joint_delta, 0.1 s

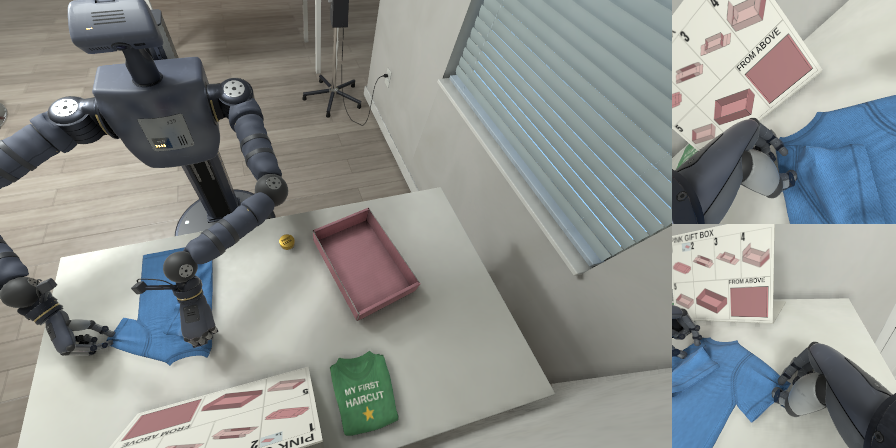R joints 80 59 -99 89 99 -18 39, 637 -230 793, 8 67 -74, 100 -8 3, 0, tips 18 36 124, 16 57 125, 7 44 73, -9 41 65, -21 39 58. L joints 76 11 -76 69 41 -73 58, 688 11 802, 2 0 -100, -100 2 -2, 13, tips 15 -27 124, 15 -67 125, 7 -44 74, -10 -40 66, -21 -39 59. Torso joints 551. Base. Camera 955 269 1677, -50 18 -85, 27 96 5

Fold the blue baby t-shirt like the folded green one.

R497498499498501500498502t497498501i499500500m500500500r500500499l500500501 L501499501499501499498501t500500500i500499500m500501499r501500500l500500500 B500500500
